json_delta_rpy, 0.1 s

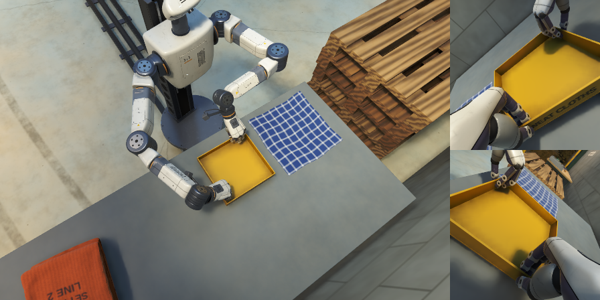R 649 -317 845, 0 0 -100, 16 99 0, 0, tips 15 39 124, 20 52 125, 5 52 125, -13 52 121, -28 51 110. L 503 -101 849, 0 -1 -100, -99 14 0, 0, tips 14 -38 125, 20 -51 126, 5 -52 124, -13 -53 122, -28 -53 109. Base. Camera 881 -526 2006, -28 29 -91, 68 73 2

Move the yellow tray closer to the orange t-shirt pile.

{"right": {"position": {"x": 0.1, "y": 0.0, "z": -1.2}, "grip": 0.01}, "left": {"position": {"x": -0.2, "y": -0.2, "z": -1.1}, "little": {"little_x": -1.1, "little_y": -1.1, "little_z": 0.2}}}
